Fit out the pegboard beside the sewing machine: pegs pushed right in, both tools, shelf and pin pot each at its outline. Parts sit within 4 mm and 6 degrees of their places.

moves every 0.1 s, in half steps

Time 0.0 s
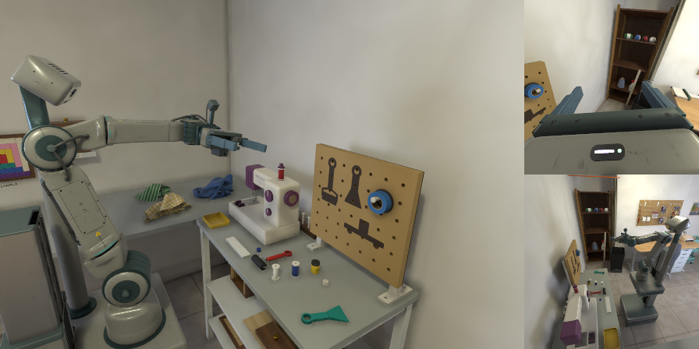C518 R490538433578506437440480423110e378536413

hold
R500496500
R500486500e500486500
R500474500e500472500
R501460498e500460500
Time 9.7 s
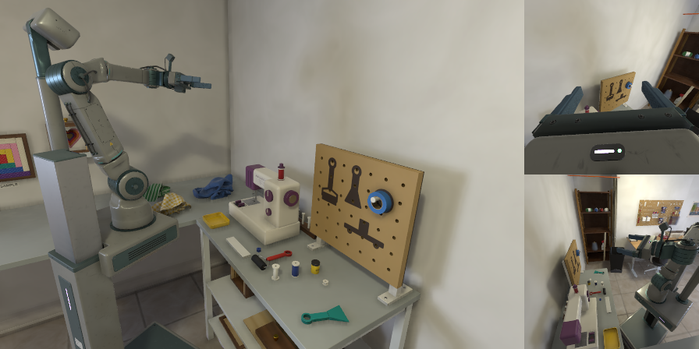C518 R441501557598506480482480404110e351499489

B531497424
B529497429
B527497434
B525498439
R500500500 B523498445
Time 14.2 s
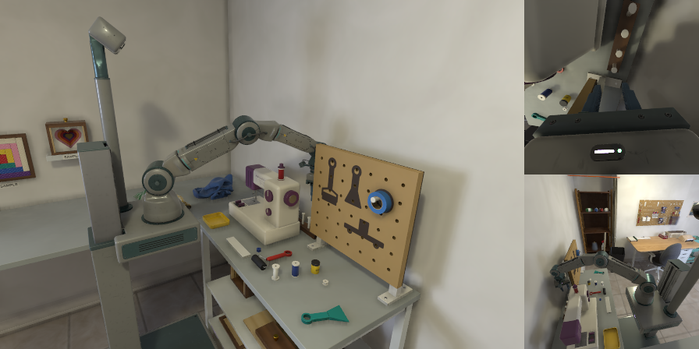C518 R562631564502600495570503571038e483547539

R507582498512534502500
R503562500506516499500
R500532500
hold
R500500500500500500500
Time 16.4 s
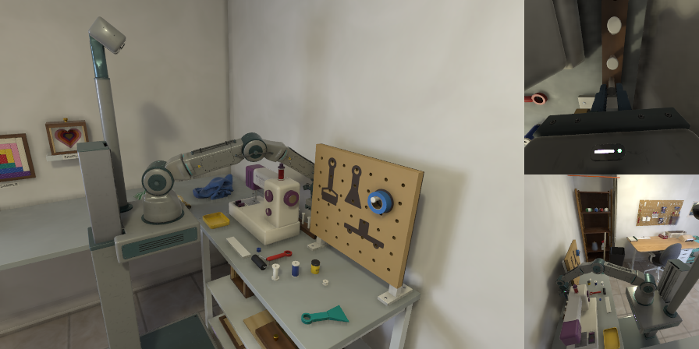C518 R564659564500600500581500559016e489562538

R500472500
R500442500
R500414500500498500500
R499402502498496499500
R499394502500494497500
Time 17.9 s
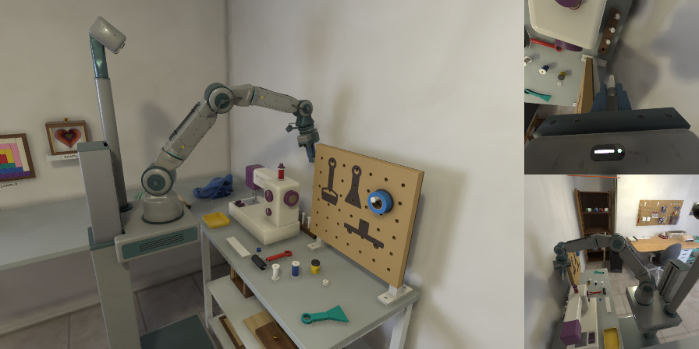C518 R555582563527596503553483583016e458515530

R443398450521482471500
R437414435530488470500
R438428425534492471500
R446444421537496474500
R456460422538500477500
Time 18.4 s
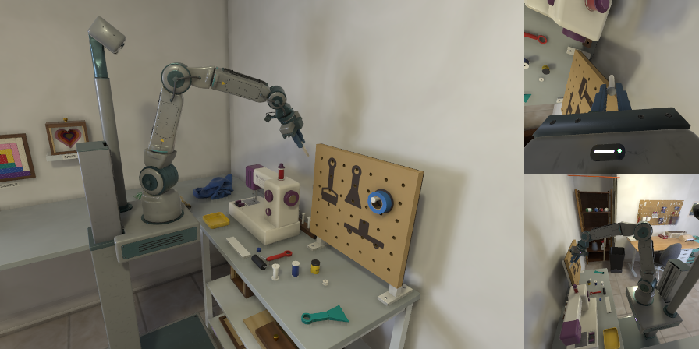C518 R538560545552580532535447577016e425498517

R467474421536504478500
R476484420536506478500
R488496417536508475500
R502506416539510472500
R517518423537510468500
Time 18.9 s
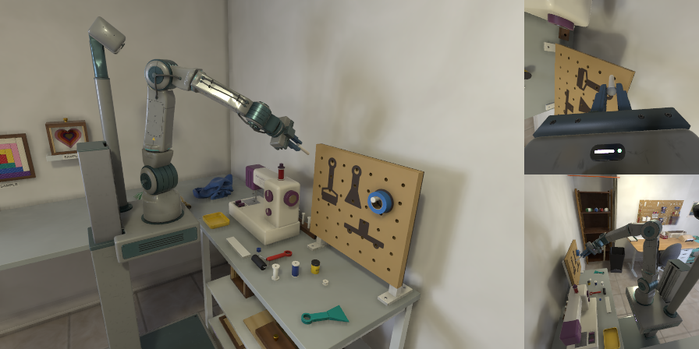C518 R534558523569552550524419553016e414495514

R529528433532510464500
R538536448528508461500
R540538461525506458500
R543538473520506457500
R545536483516508459500
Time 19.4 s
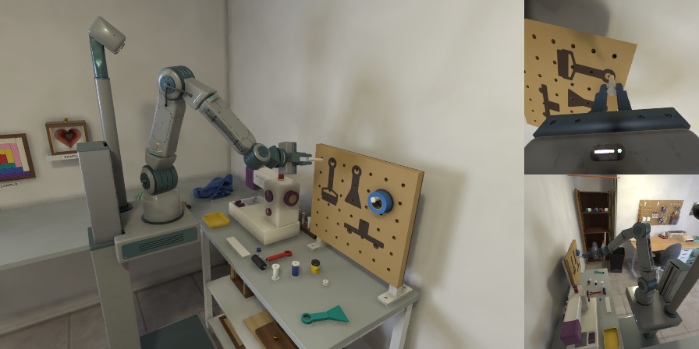C518 R544568512584513553494406533016e429501499

R544528497511506468500e567544444
R540520508507504480500e550536461
R525508508
R509502505500500497500
hold
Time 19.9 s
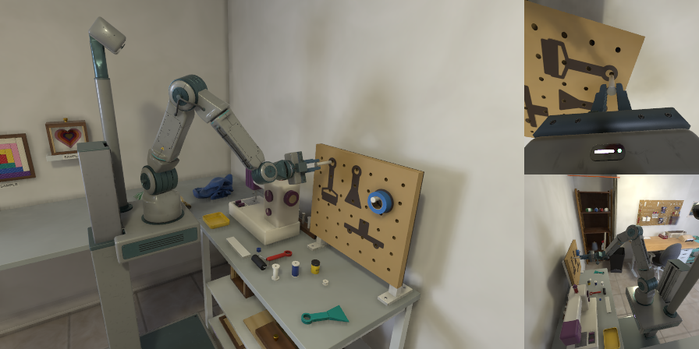C518 R551571513586500551483406529016e439508490

hold
R499500502
R498502506500498500500
R501502506
R505502504
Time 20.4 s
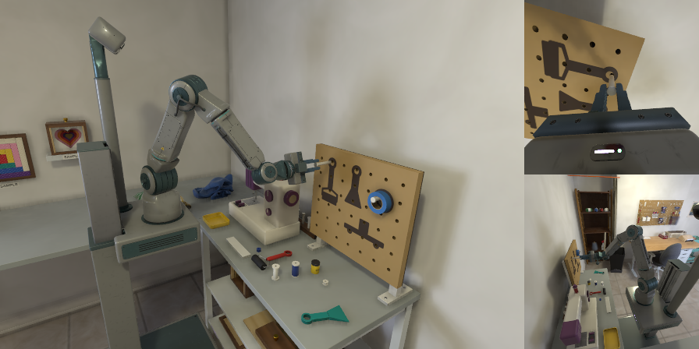C518 R551572514585500552482406529016e440509490

R506500505
R509500508
R514500509
R516500508
R518498510
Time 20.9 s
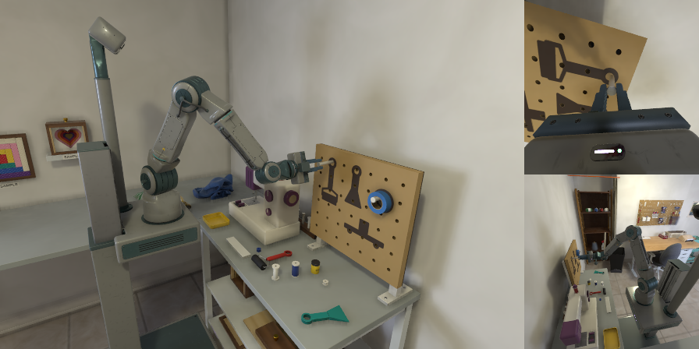C518 R554572516585500552482406529017e442509490

R518500513
R520500514
R518500513
R512500507
R505500504
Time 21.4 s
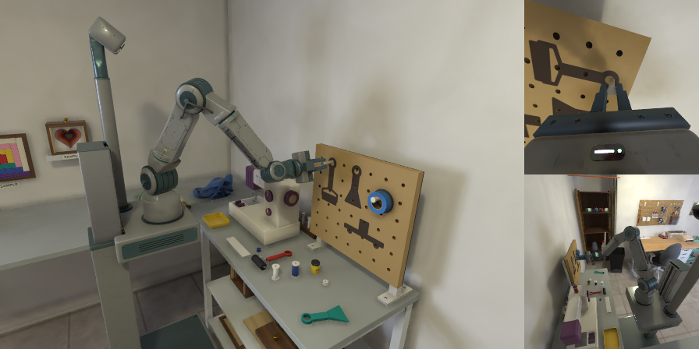C518 R558572518585500552482406529017e444511491

hold
hold
R500500500500500500521
hold
R498500499
hold
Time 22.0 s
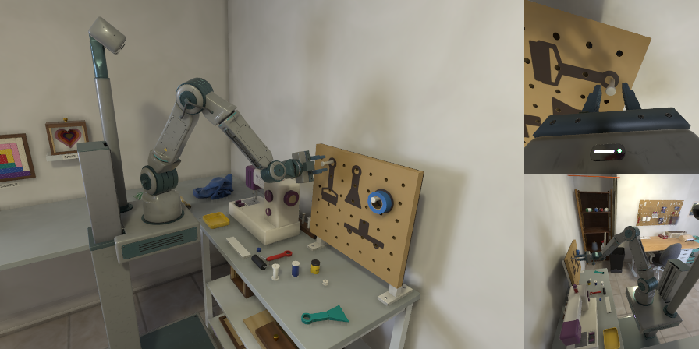C518 R558572518585500552483406529037e444511491

hold
hold
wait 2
R481498492497498503500
R461492488495494509500
R449482496489488519500
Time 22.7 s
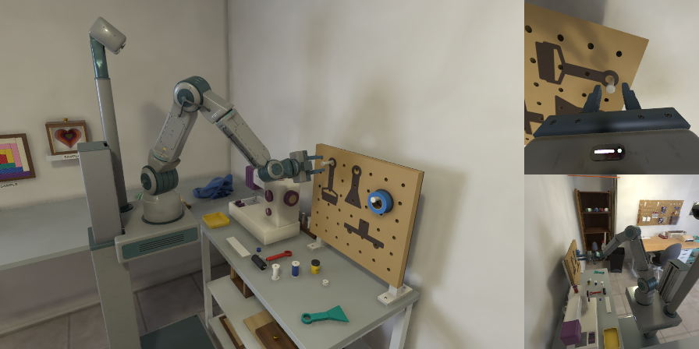C518 R555572517585502553484406530037e441509492

R454474511483484530500
R459472528478480536500
R462474539475480536500
R466480553473480535500
R471486567472480537500
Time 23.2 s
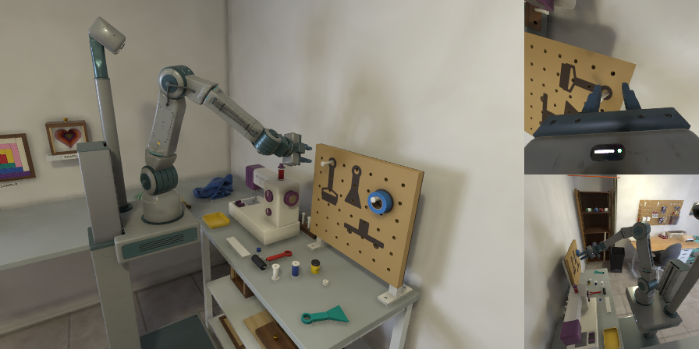C518 R544565523571534561504411545037e428500503

R478500586471482535500
R486514601469484534500
R500532612468488536500
R512546614469494537500
R520558610469500537500
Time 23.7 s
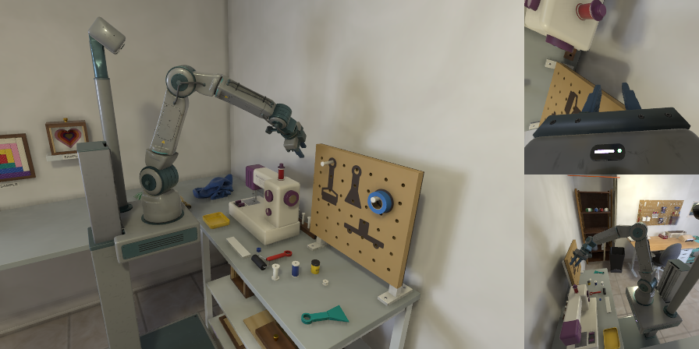C518 R542570550544572554524432570037e433500513

R522568604469502537500
R526578597471506538500
R529588590472508539500
R532600574474512538500
R531610557476514538500
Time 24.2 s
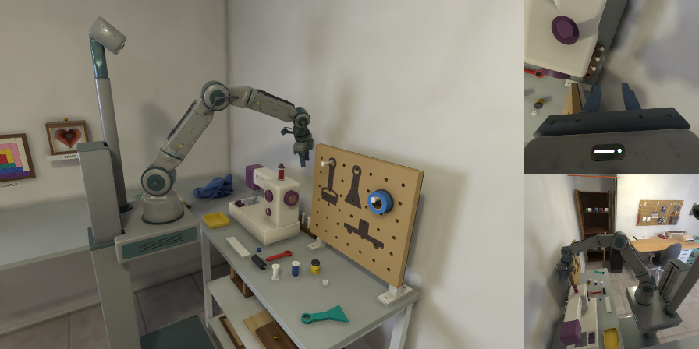C518 R549590574517593532546464581037e458515530

R529620534479516537500
R527624515483518536500
R521622499486518530500
R516612490488516524500
R512598486493512518500
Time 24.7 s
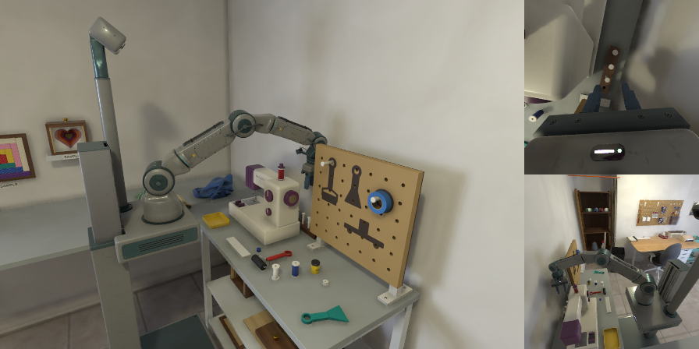C518 R555621578492598517565492576037e479542542

R509586486495508512500
R506580487496506507500
R503574490498504506500
R502566494499504504500
R503554497
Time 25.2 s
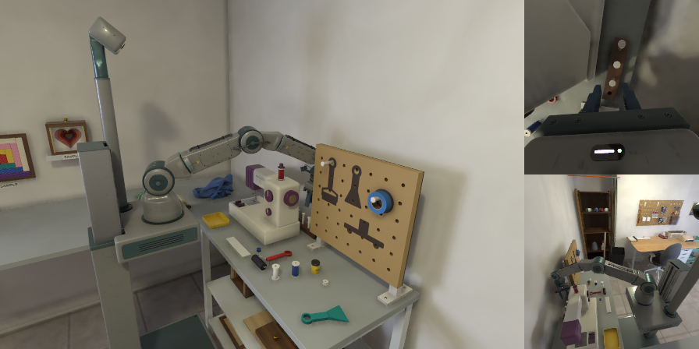C518 R557642575485598514569500572037e486557543

R498532499
hold
R500500500
hold
hold
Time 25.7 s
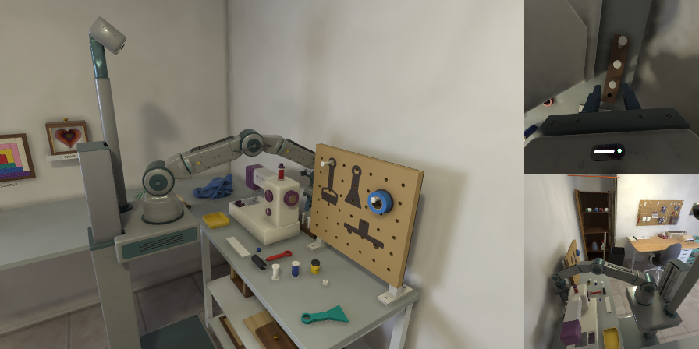C518 R557646575485598515570500572037e487559543

R501518498
R503536500
R503550500
R503548500
R500542500
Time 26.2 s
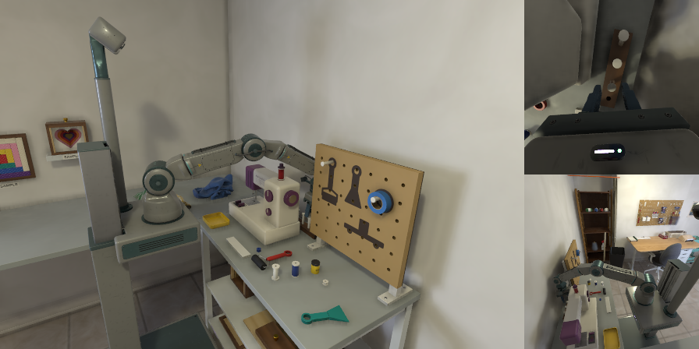C518 R558655575485598514569500572037e488564544

R500532500
R500520500
hold
hold
R500500500500500500462
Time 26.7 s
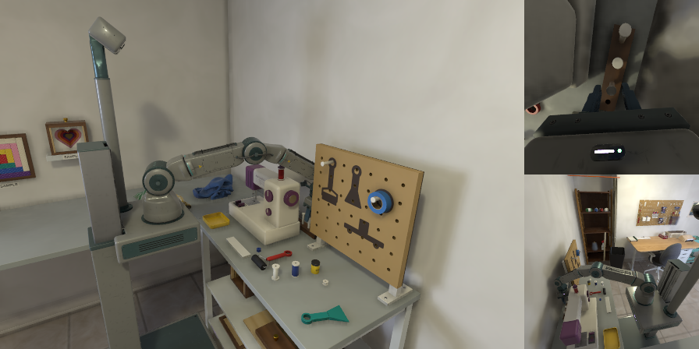C518 R558659575485598515569500572037e489567544

hold
hold
hold
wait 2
R500472500
R500444500
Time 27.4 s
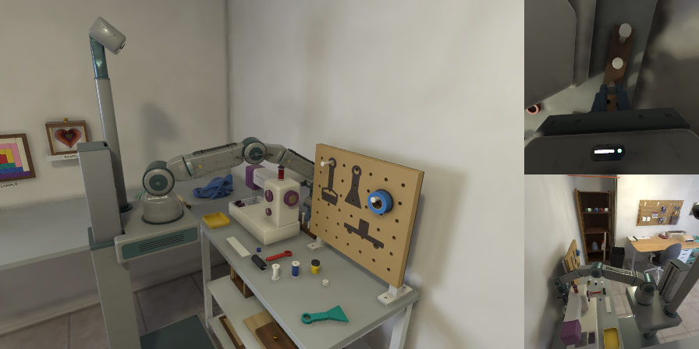C518 R558658575485598514569500572016e489566544

R500422503
R499420504498498499500
R501418506498498496500
R501418506499498494500e485452496
R501418506499498494500e482454493
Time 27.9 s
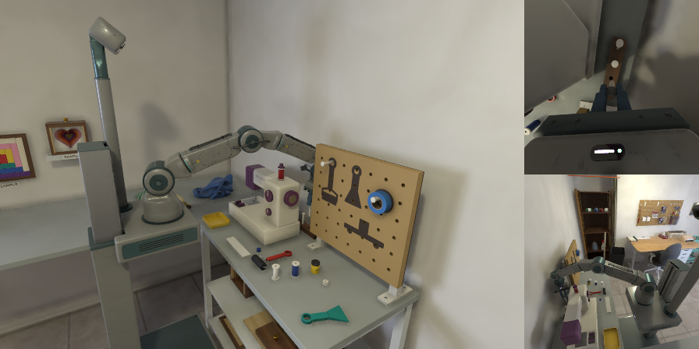C518 R558637576488598514569498573016e485554544

R501416506498498493500
R496412507498498490500
R495406506499496489500
R494396501500496487500
R493388496502496486500
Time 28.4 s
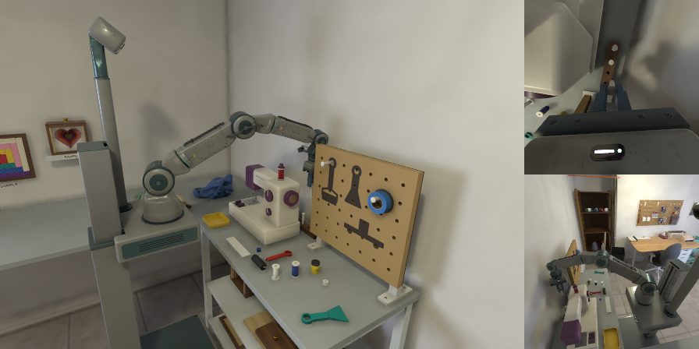C518 R557613578496599513566493574016e477540543

R485380487504494483500
R478374476505494478500
R469378459509494476500
R462386442514494477500
R459398427519494477500
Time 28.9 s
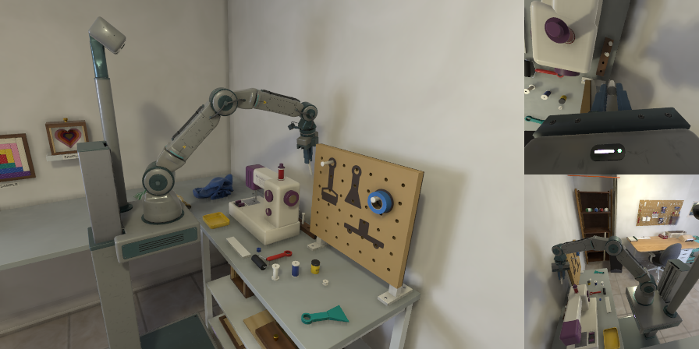C518 R550583570514597519560476577016e458516534

R455410416520496475500
R453422406522496477500
R454430399525496476500
R460440391525496476500
R465450385526496475500
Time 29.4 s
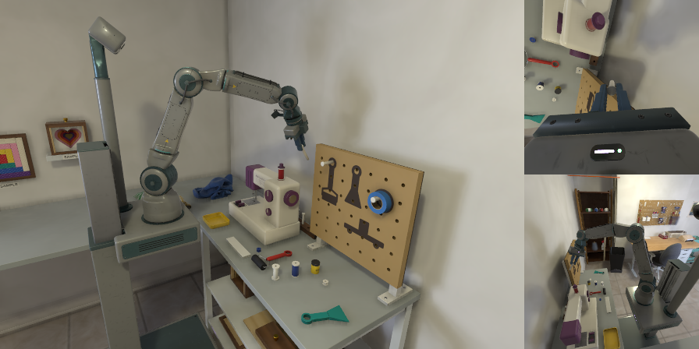C518 R540564548532587537550451572016e432500519

R474462382527496473500
R483472377529498472500
R501486373531498469500
R520500373531498466500
R543520380529500462500
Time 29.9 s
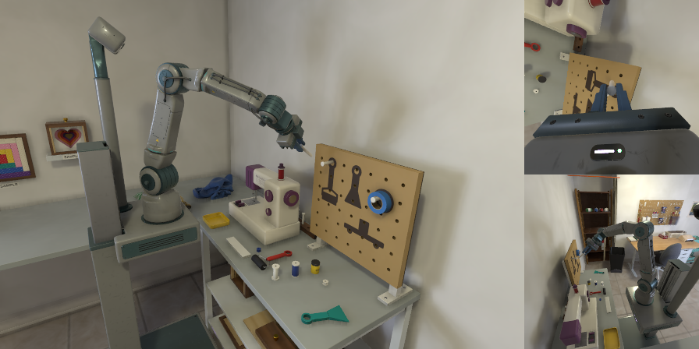C518 R535557513553561559529422555016e426499508

R560532391529502459500
R572540407527502458500
R579544420524502455500
R584546437523504454500
R582542454520506457500
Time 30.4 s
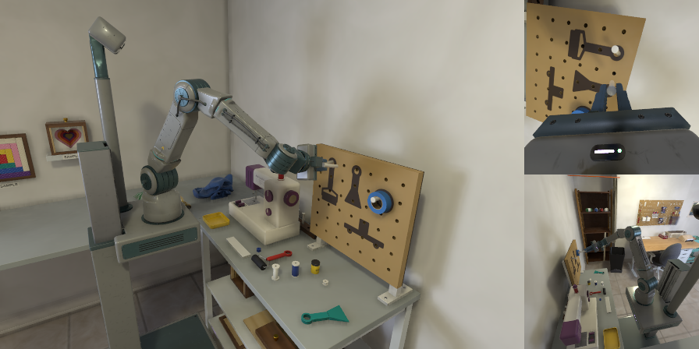C518 R553567490569523568496406535016e445513487

R573530481513506469500
R557516503507504482500
R532504511
R512500507
hold
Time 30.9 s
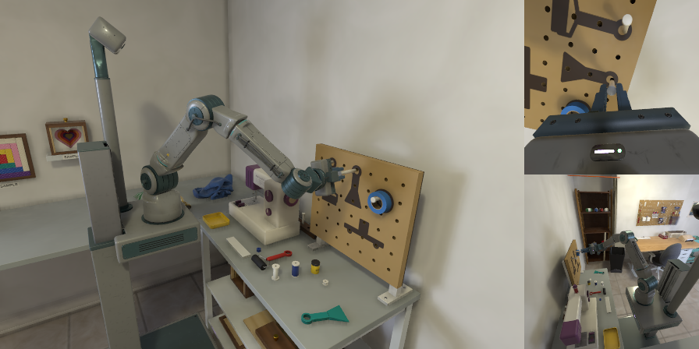C518 R566571487574507567483406529016e454523480

hold
R499502504
R498502506501498498500
R501502506
R503500503
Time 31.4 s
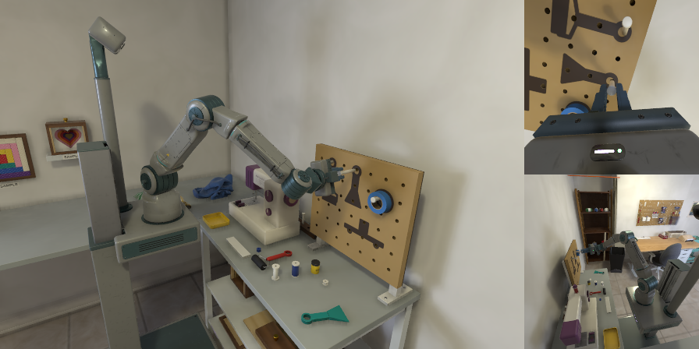C518 R566572488573507568482406529016e455523480

R506500505
R509500508
R514500509
R518500510
R519500511
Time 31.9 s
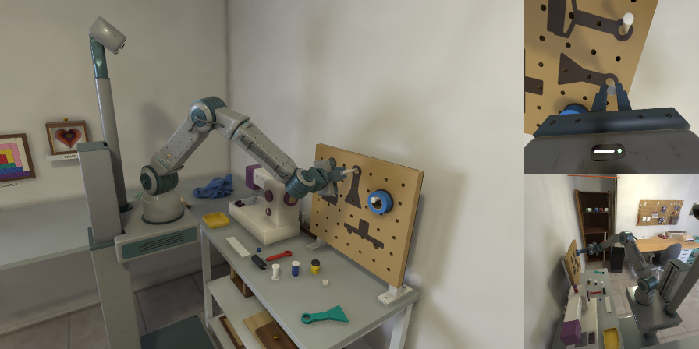C518 R569572490573507568482406529016e456524481

R518500513
R520500514
R518500513
R512500507
hold
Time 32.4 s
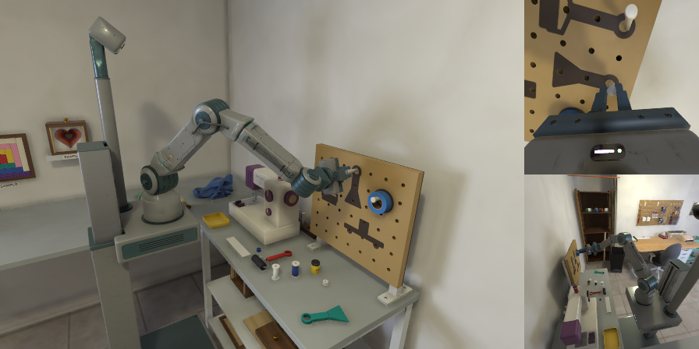C518 R573572493573507568482406529016e459526482

hold
R502500501500500500521
R500500500
R498502499
hold
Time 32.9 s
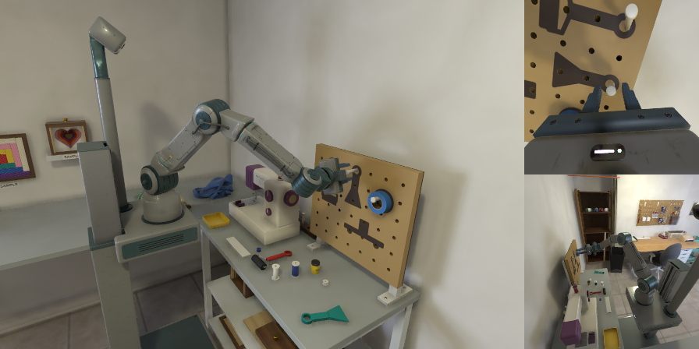C518 R573572493573507568482406529037e459526482

hold
hold
hold
hold
R480496493498502506500
R458494491497502513500
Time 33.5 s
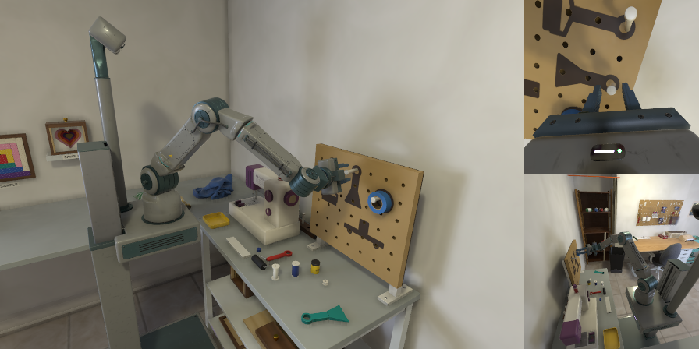C518 R570572492573509567485406529037e458525482

R438488508493504528500
R435490534490508541500
R430490559484510547500
R427496569480510549500
R425502578476508548500
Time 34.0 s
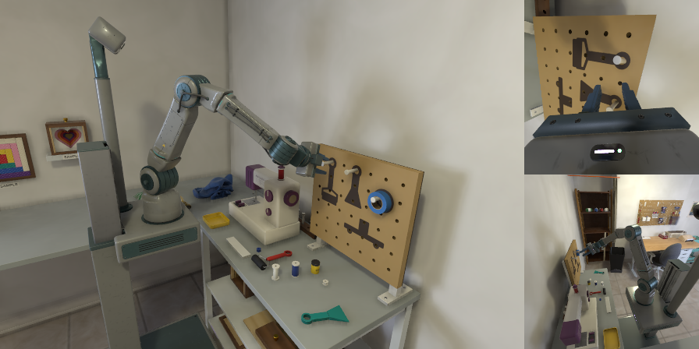C518 R553570503569543559522411540037e442507497

R426512589474506544500
R431522604470504540500
R442532613468502536500
R467540618466502532500
R487548619466502529500
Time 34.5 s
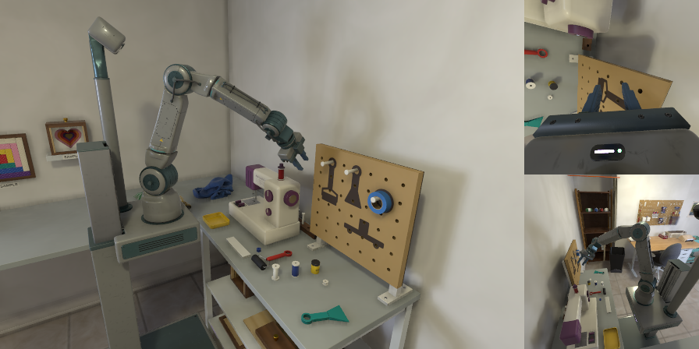C518 R539577531551576540549436560037e429499515

R509552617467504527500
R522556614468506523500
R534560609469508521500
R539562606469510521500
R540570601471514520500
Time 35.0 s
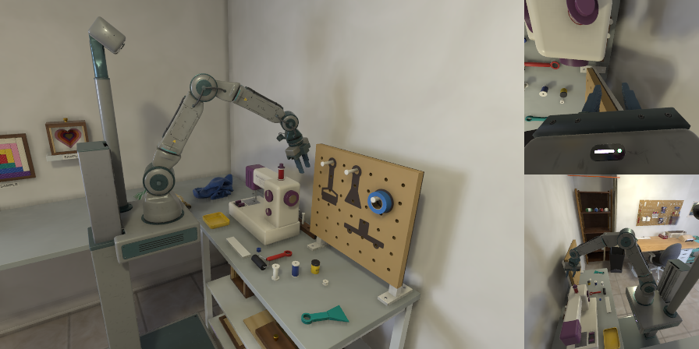C518 R547592560535593513563466569037e444506533

R539576597472518518500
R531586588472522518500
R523596576473526517500
R511608561476528514500
R503612547477530509500
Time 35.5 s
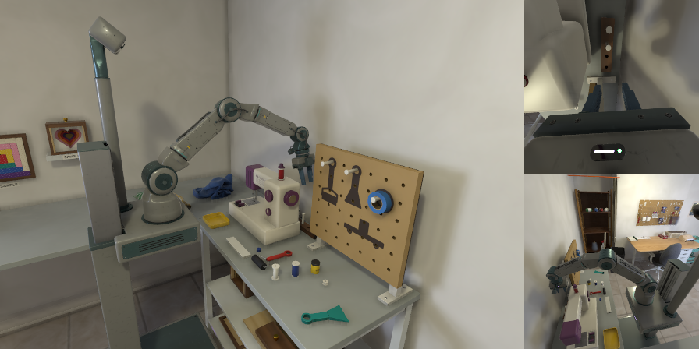C518 R554614579521597488579490560037e462529559

R496604533482526506500
R493594520486522504500e525572542
R492584509492516501500
R492580504494512501500
R495572503497508500500
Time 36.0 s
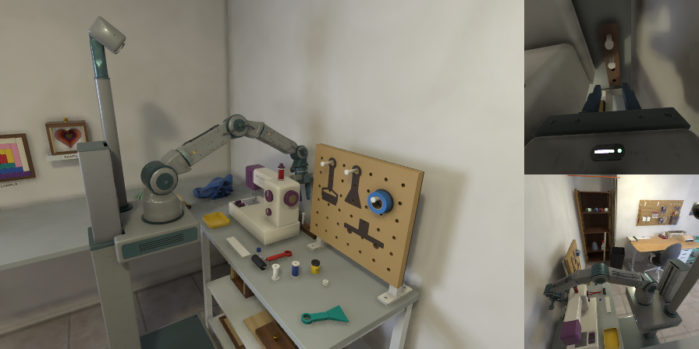C518 R552640585514595473589500545037e469548571

R497558503
R498534499
R498512499500500500500
hold
hold
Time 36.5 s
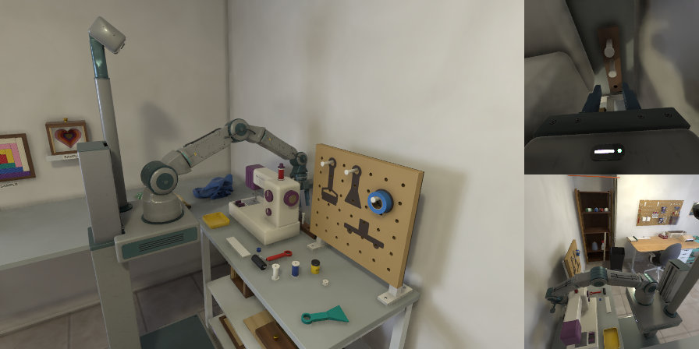C518 R552646585514595472590500544037e470552573

R502516501
R503534503
R506548502
R506546502
R502540501
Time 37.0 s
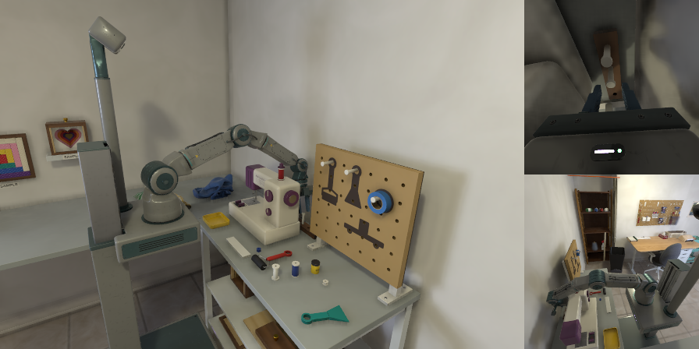C518 R553655585513595472590500544037e472558574

R500532500
R500520500
hold
hold
R500498500500500500463
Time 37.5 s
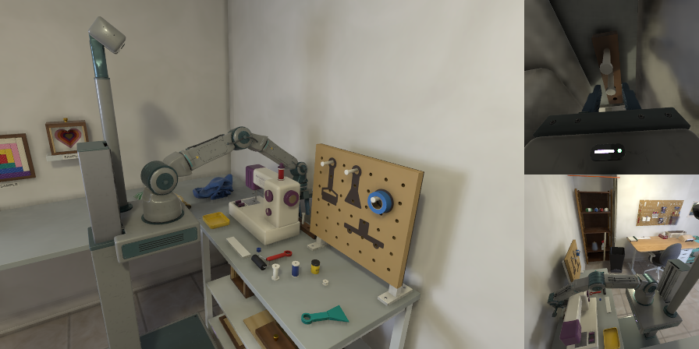C518 R553659585514595472590500544037e473561574

hold
hold
hold
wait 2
R500476500
R500450500
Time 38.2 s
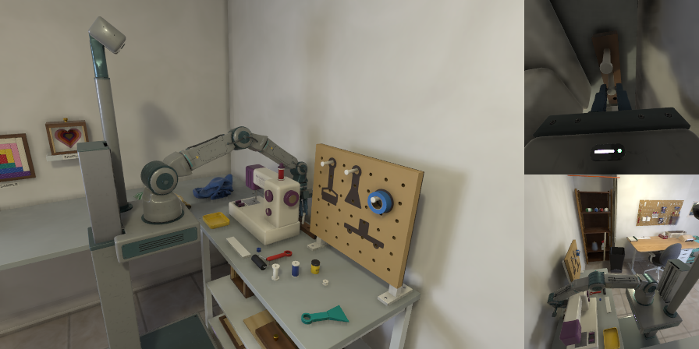C518 R553658585514595472590500544016e473560574

R500428500
R501424498
R504420498501500498500
R505420497501500496500
R505420494501498496500
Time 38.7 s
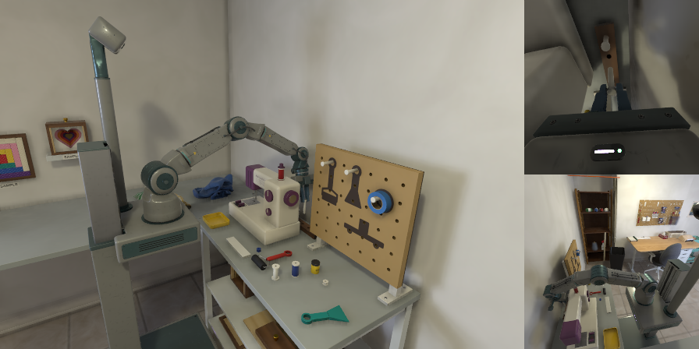C518 R553638585515595473590498544016e469549572

R506420492502498494500
R507410488504500493500
R506400484505500491500
R503390474505498488500
R501386462506498484500
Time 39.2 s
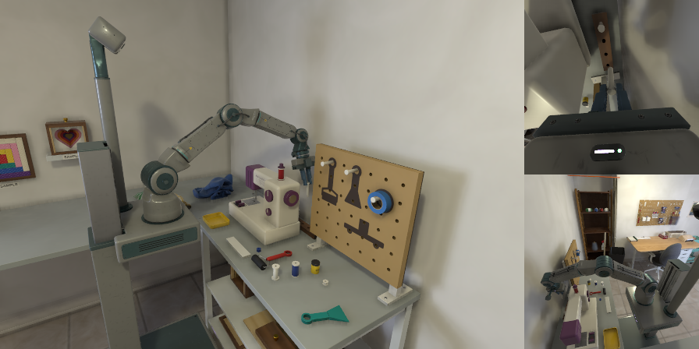C518 R555614581523594476589490545016e462534566

R491392443508498481500
R477408424509498476500
R464436405512498473500
R456462396512498471500
R452488389512500471500
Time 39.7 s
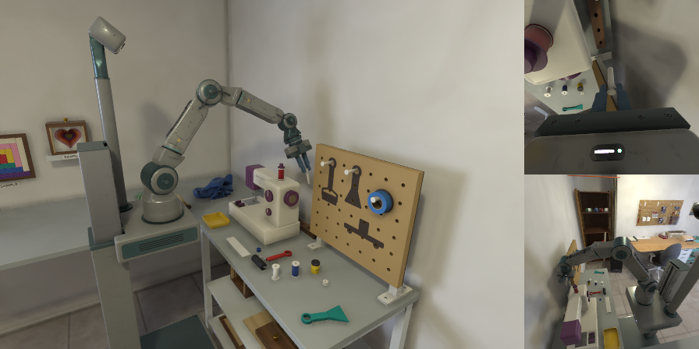C518 R548593561544589485583467545016e443510552

R450508388510500472500
R454522389513500472500
R459530390513498472500
R466538391513500472500
R474544390514500470500
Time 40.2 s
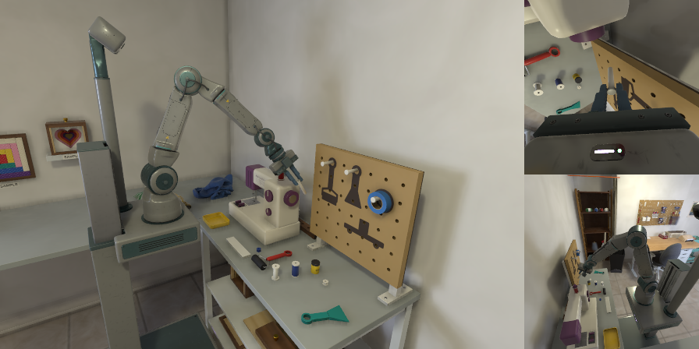C518 R537598535563577494572444541016e430500536

R489548392515500466500e531504440
R501550392518500463500e561520452
R515556403522500461500e594540459
R531558406525500461500e621560455
R547558412526498459500
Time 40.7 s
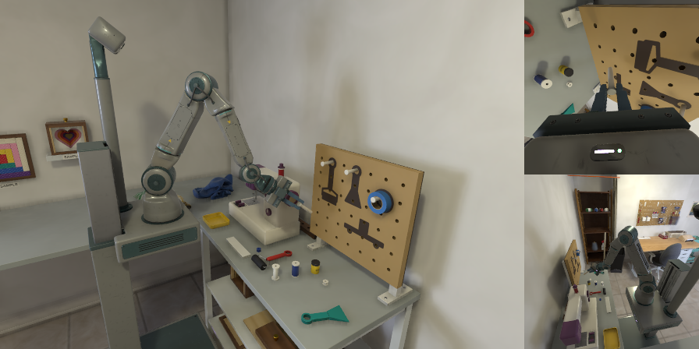C518 R538613506586551505548417528016e447507522

R558556418526496456500
R566554430527494455500
R571552440527492458500
R577548452526490459500
R578542466524490462500
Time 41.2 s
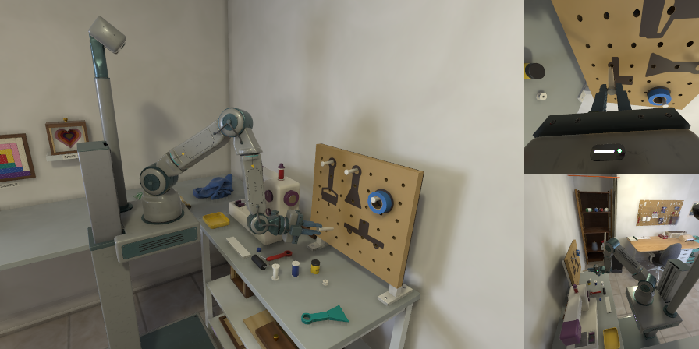C518 R554627488597514519513401508016e477537502

R571528489516494474500e545594467
R559514507509496486500e527554496
R535500514
R515498507
hold
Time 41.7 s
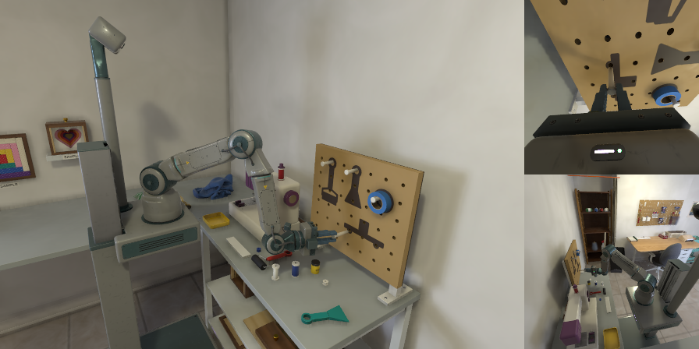C518 R566631487597500523500400500016e484551498

hold
hold
hold
R500500503503500497500
R502502507
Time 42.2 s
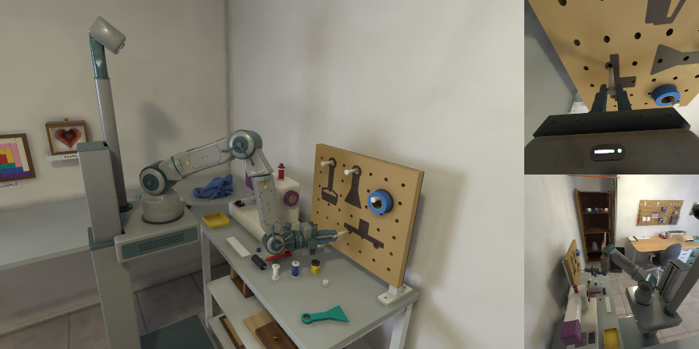C518 R566631488597499523499400499016e484551498

R506502508
R511500509
R514500509
R515500510
R517498511
